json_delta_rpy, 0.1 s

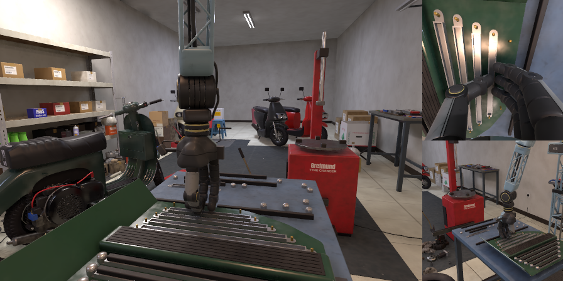R 639 -79 871, 1 0 -100, -14 -99 0, 1, tips 0 -10 174, 30 8 175, 0 15 178, -30 8 175. Camera 524 501 1142, 14 -97 -18, -99 -13 -2

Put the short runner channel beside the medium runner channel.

{"arm": {"grip": 0.00}}
